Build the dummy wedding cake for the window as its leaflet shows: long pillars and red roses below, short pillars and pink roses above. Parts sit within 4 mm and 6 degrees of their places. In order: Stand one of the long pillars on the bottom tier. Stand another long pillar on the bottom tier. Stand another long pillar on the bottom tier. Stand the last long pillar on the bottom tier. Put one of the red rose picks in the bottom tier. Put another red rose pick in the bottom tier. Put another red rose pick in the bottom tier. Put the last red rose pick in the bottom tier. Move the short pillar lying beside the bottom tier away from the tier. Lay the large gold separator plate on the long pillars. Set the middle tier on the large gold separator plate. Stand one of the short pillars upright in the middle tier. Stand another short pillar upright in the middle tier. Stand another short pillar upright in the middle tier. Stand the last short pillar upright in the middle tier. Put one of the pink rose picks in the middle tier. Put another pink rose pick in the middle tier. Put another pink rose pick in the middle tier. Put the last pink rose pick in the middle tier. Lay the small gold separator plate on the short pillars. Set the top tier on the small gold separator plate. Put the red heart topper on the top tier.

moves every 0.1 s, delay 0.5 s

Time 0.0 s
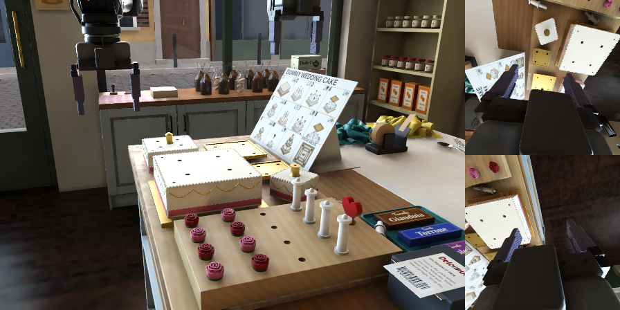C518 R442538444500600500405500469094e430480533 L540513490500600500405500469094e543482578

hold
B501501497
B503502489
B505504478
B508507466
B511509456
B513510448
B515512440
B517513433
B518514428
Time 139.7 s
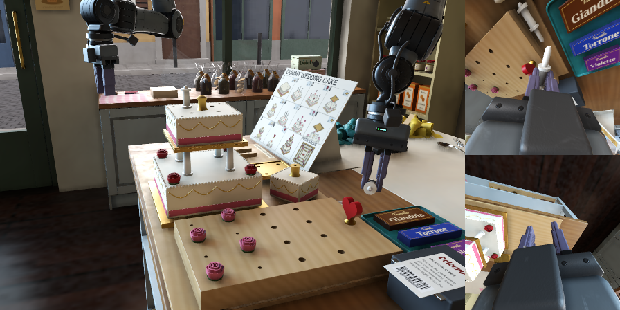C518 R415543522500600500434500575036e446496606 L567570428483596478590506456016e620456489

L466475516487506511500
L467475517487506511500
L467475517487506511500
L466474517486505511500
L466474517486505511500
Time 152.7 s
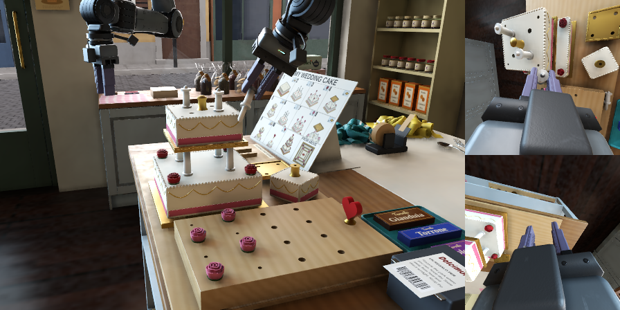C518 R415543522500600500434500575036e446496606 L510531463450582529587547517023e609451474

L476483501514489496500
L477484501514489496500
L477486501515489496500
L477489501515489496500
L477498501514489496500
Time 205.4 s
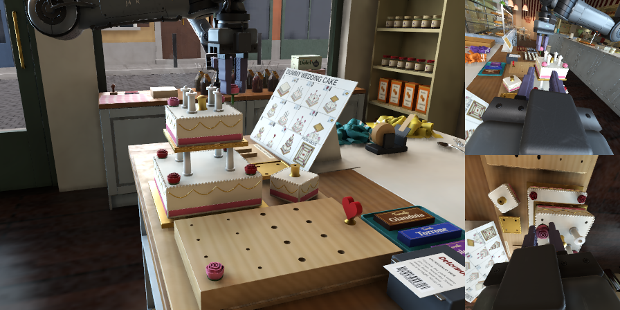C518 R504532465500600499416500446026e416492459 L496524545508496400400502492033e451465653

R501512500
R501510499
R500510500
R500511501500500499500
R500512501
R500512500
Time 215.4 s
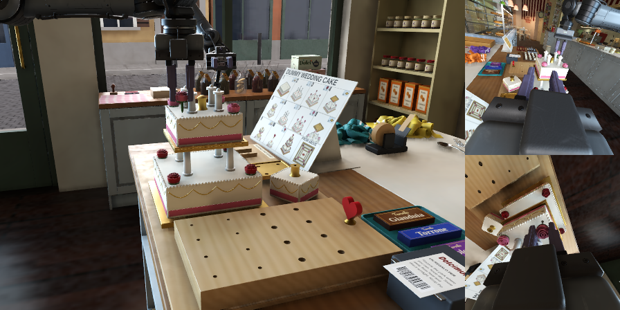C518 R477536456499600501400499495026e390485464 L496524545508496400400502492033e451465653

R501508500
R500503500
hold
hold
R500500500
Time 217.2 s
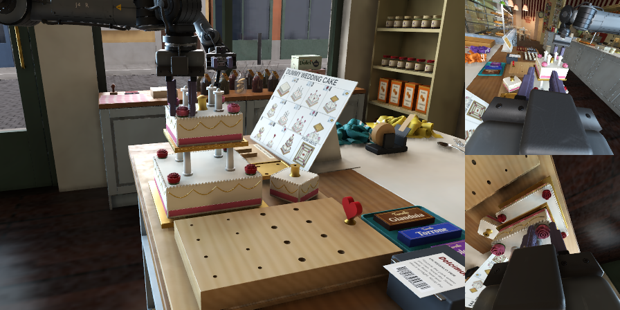C518 R477543456499600501400499495040e390486469 L496524545508496400400502492033e451465653

R500489501 L500458500
R500488500 L500452500
R500490500 L500458500
R500493500 L500470500
R500496500 L500484500
hold
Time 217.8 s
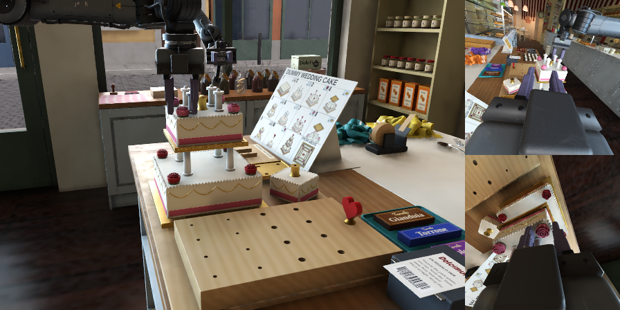C518 R477541456499600501400499495040e390485467 L496516545508497400400502492033e449460658

hold
L500500500
hold
B499502497
B497506491
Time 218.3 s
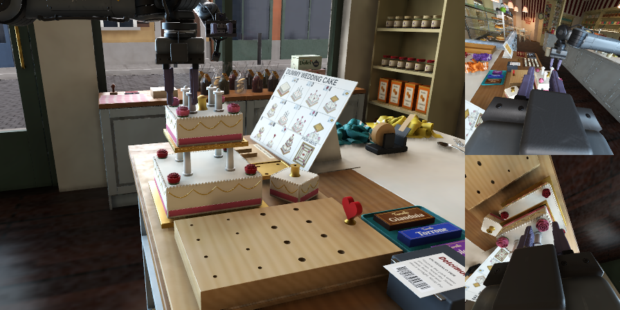C518 R477537456499600501400499495040e390485464 L496499545508497400400502492033e448454664

B494511485
B492515478
B490520472
B488524467
R500500501 B486528461
B485532455
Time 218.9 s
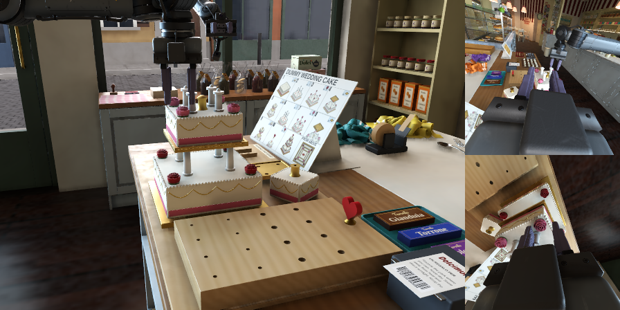C518 R474537457499600501400499498040e387485467 L495499546505496400400502495033e450454665

B483536450
B481539445
B480542441
B479545437
B478549432
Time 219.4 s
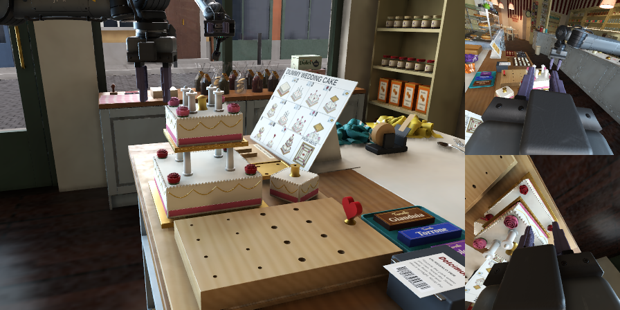C518 R457537464500600501401499511040e372485487 L490499549492496400400502508033e462454674

B477551429
B476553426
B475556423
B475557421
B474558419
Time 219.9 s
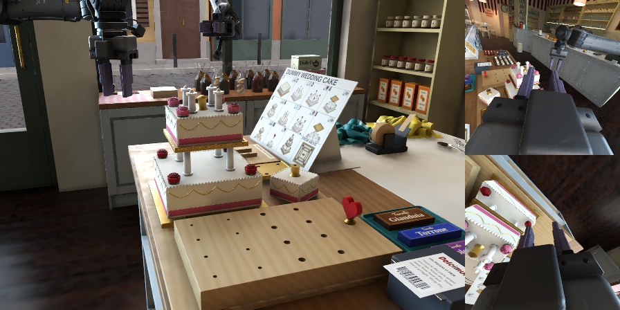C518 R431536482500600501406499534040e354485524 L483499557469496405405502531033e485454685

B474559418
B473560417
B473561416
B473561416
B474560417
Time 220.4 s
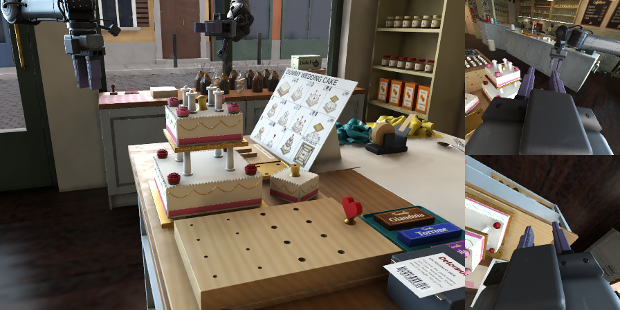C518 R406537513500600501420500560040e344485575 L478499569442496419419502558033e517454691

B474558419
B475557421
B475556422
B476555424
B476552427
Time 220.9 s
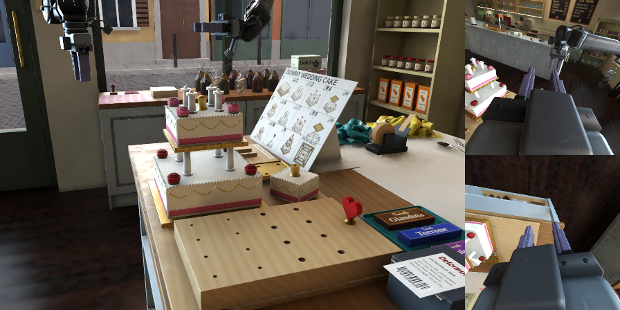C518 R390537553501600501444499583040e351485632 L476499583419496441441502581033e552454686

B477549431
B478547435
B480544439
B481541443
B482537448
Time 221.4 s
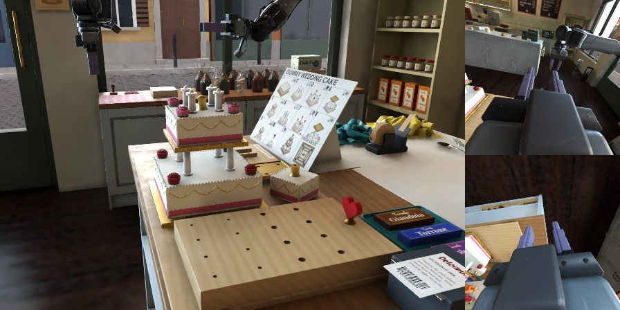C518 R387537593501600501470500596040e373485679 L478499596405496468468502595033e581454672

B484533453
B486529458
B488525464
B489521470
B491517476
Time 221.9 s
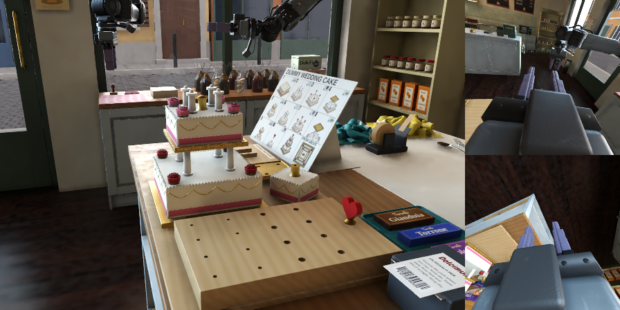C518 R393537623501600500493500600040e399485710 L482499605401496490490502599033e600454656

B493513482
B496509488
B498504494
B499502496
B497504493
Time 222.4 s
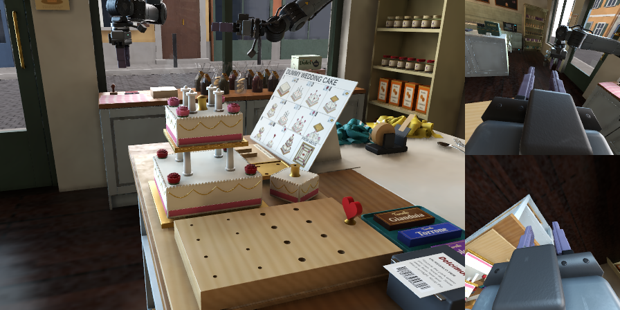C518 R399537639501600500506499600040e417485725 L486499610400496503503502600033e609454645

B495509487
B493514481
B491519474
B488523468
B486527462
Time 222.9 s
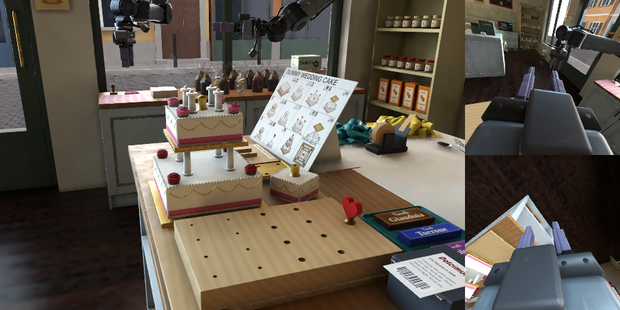C518 R400536643501600500509500600040e421485728 L486499611400496507506502600033e610454642

B485531457
B484534452
B482538447
B481542442
B480545438
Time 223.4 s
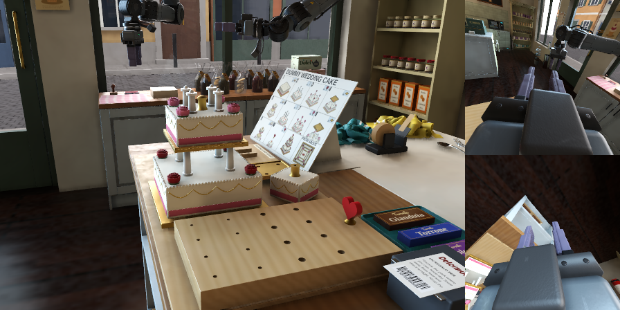C518 R408537655501600500520499598040e438485737 L489499614402496517517502599033e616454632

B478547434
B477550430
B476553426
B476555424
B475556421
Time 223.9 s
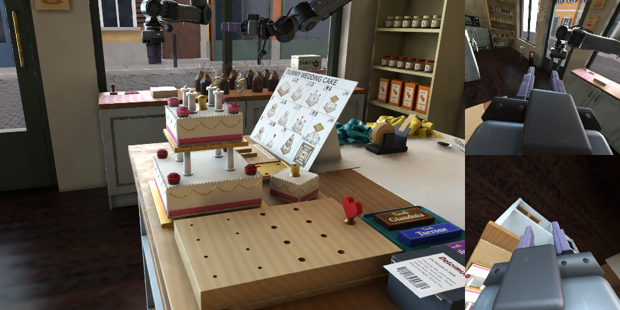C518 R426537677501600500540499592040e472485751 L497499620407496537537502593033e625454610

B474558419
B474559418
B474560417
B474560417
B473560417
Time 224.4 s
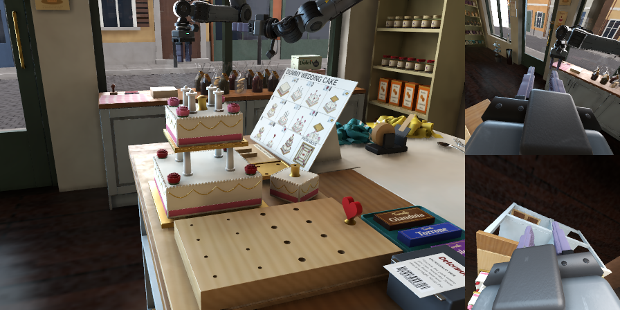C518 R457537700501600500564500576040e522485758 L509499625422496562562502578033e628454579

B473560416
B474560417
B475558420
B475557421
B475555424
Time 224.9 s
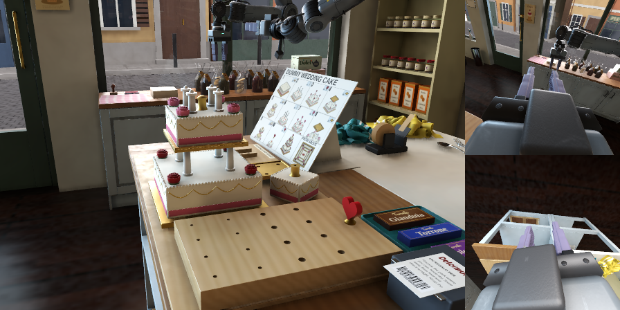C518 R497536714501600499585500552040e577485748 L522499626445496584584502555033e622454545

B476553426
B477550429
B478548433
B479546437
B480542441
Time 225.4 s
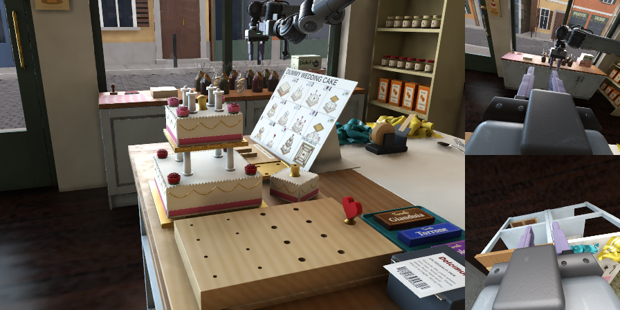C518 R538537714501600499597500523040e625485722 L536499623474496596596502526033e605454516

B482538445
B484535451
B485531457
B486527462
B488523467
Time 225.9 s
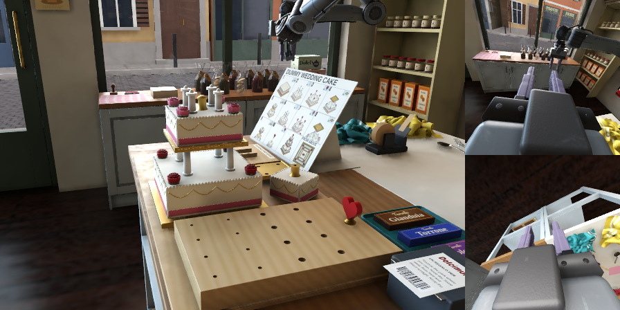C518 R571537705500600499600500498040e657485691 L546499617499496600600502501033e586454496

B491519473
B493514479
B495510486
B498505492
hold
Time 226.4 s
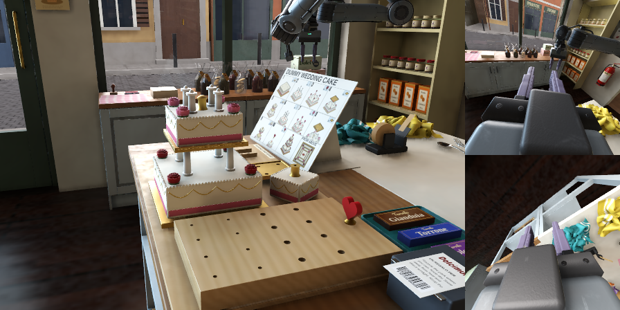C518 R590537695500600499598499482040e673485667 L551499613515496599599502485033e571454487

hold
hold
hold
hold
hold
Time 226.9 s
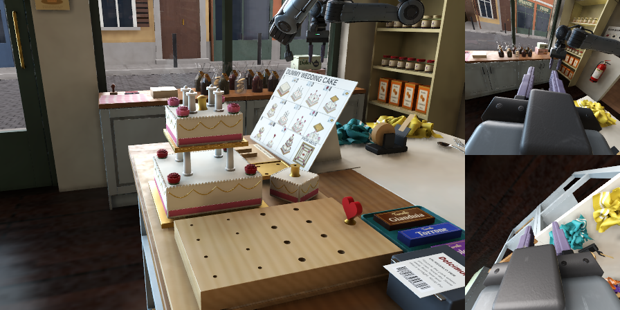C518 R595537692500600499597500477040e676485660 L552499611520496598598502480033e566454484

R500504500e500504500 L500504500e500504500
R500512500e500512500 L500512500e500512500
R500519500e500519500 L500519500e500519500
R500521500e500521500 L500521500e500521500
R500520500e500520500 L500520500e500520500
R500515500e501517501 L500516500e500517499
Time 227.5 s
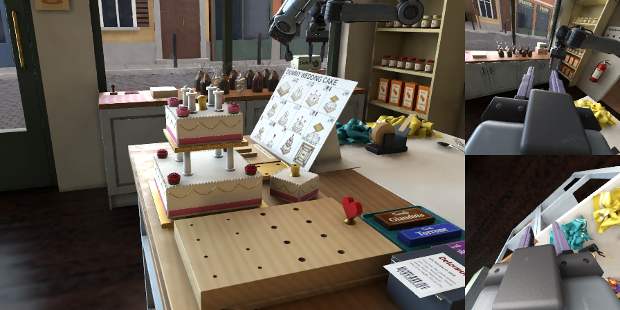C518 R595537692500600499597499477040e676486660 L552499612520496598598502480033e566454485

R500508500e501510501
L500501500
R500500500
hold
hold
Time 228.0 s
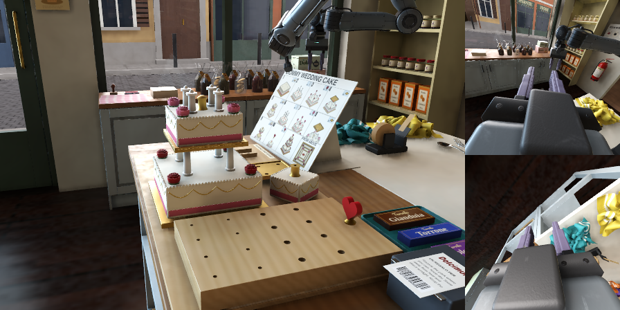C518 R595547692500600499597499477040e676496660 L552510612520496598598502480033e566465485

L499509490495499500490
L498517479489497499500
L498522471485496499500
L497525468483496499500
L496527466483496499500
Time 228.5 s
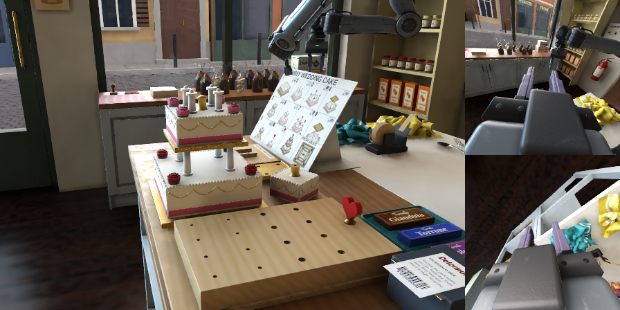C518 R595548692500600499597499477040e676497660 L552510612520496598598502480033e566465484

L497527466483496499500
L498527465482496498500
L497526465482495498500
L497526465482495499500
L498526464482496499500
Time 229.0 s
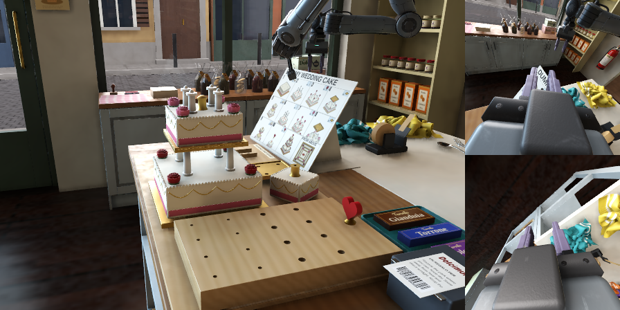C518 R595548692500600499597499477040e676497660 L550523596513523596599496488023e568454476

L497526464482496499500
L496526464482496499500
L497526464482496499500
L498526464483495499500
L497525463483495499500
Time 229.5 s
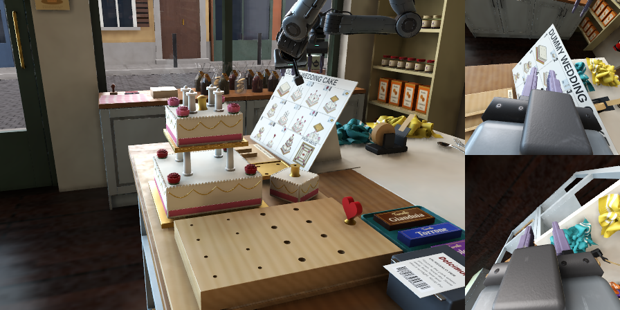C518 R595548692500600499597499477040e676497660 L549537577506554584600491499023e569444471

L497525463482496498500
L497525463482496498500
L498524464482496499500
L499524462482496499500
L498524462482495499500
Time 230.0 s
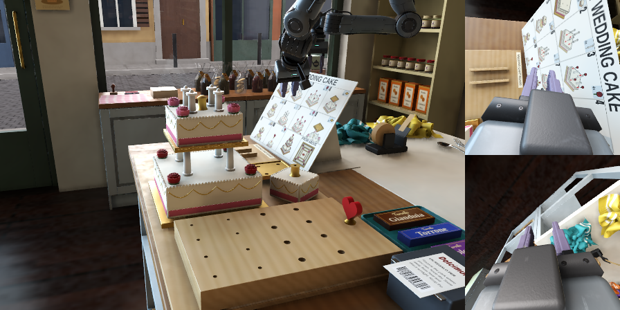C518 R595548692500600499597499477040e676497660 L547552556501578562599490510023e570439470

L497524462482495499500
L498524463482496499500
L498527463482496499500
L499530465483496498500
L500528475488497499500e496520510
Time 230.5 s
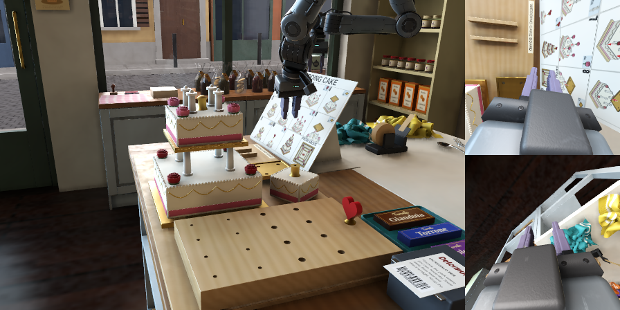C518 R595548692500600499597499477040e676497660 L545565535499595532597494522023e570441471

L500523486493498500500e496516509
L499513494
hold
L500500500
hold
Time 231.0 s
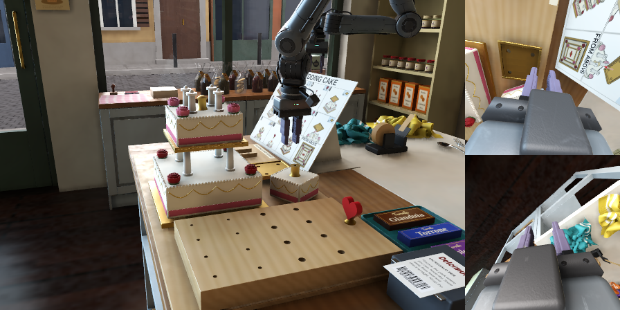C518 R595548692500600499597499477040e676497660 L545580517500600503595499530023e569451475

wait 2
L498504500
L497510499500499500500
L498517500
L499521500
L500519500
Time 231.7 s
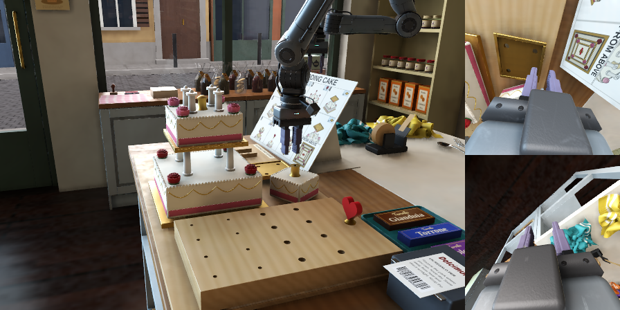C518 R595548692500600499597499477040e676497660 L544584515500600500595500530023e568453476

L500514500
L500507500
hold
hold
L500500500500500500477
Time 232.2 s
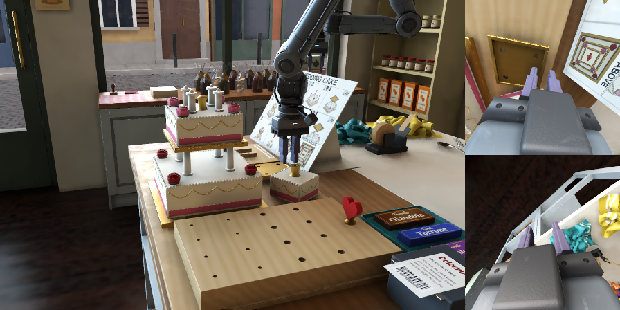C518 R595548692500600499597499477040e676497660 L543592515500600500595500531023e568460480

hold
hold
hold
hold
hold
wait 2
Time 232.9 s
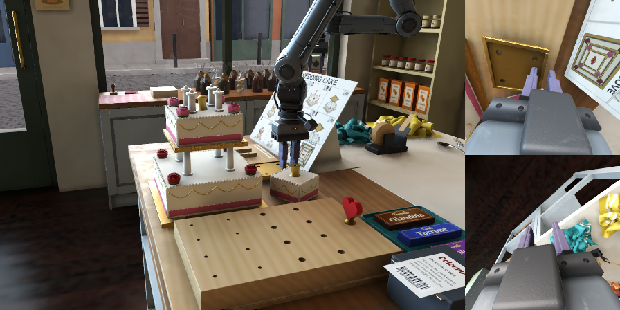C518 R595548692500600499597499477040e676497660 L543594515500600500595500531017e568462481

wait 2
L500494500
L500487500
L500477499
L500468499
L500461500
L500458500
